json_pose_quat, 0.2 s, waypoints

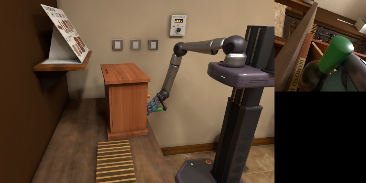R 512 -168 70, 95 13 -29, -7 98 20, 94, tips 16 -7 124, 21 105 124, 5 99 126, -12 99 122, -28 99 105. Base. Camera 756 889 631, -17 -92 -37, -99 17 2
{"arm": {"position": [0.512, -0.168, 0.070], "rotation": [0.586, 0.029, 0.803, 0.104], "gripper": 0.094, "thumb": [0.016, -0.007, 0.124], "index": [0.021, 0.105, 0.124], "middle": [0.005, 0.099, 0.126], "ring": [-0.012, 0.099, 0.122], "little": [-0.028, 0.099, 0.105]}, "base": [0.000, 0.000, 0.000]}

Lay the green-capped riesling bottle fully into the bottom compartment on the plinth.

{"arm": {"position": [0.480, -0.171, 0.071], "gripper": 0.084, "thumb": [0.015, -0.002, 0.124], "index": [0.021, 0.096, 0.125], "middle": [0.004, 0.096, 0.125], "ring": [-0.012, 0.097, 0.122], "little": [-0.028, 0.097, 0.106]}}
